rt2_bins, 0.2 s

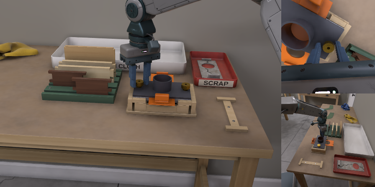R 639 171 78, 1 0 -100, -20 98 0, 34. Camera -186 422 496, 84 -26 -47, -28 -96 2

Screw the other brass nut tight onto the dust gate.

0 128 128 128 127 127 220 176
